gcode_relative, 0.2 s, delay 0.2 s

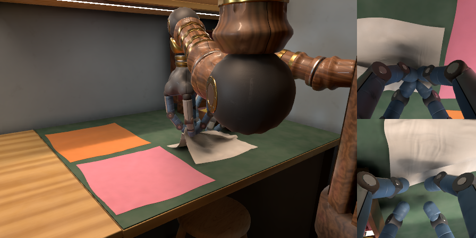R 569 -79 25, 17 17 -97, 54 81 23, 39, tips 0 -29 179, 30 0 179, 0 30 179, -30 0 179. L 430 74 71, -3 -12 -99, -82 57 -4, 5, tips 0 13 176, 10 1 174, 1 -11 174, -12 -2 175. Base. Camera -223 471 324, 85 -46 -28, -47 -88 3

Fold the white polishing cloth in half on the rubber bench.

T1 G91 G1 X8.3 Y2.1 Z0.2 A0.0 B0.0 C0.0 S41.2
T2 G91 G1 X0.0 Y0.0 Z0.0 A0.0 B0.0 C0.0 S0.0
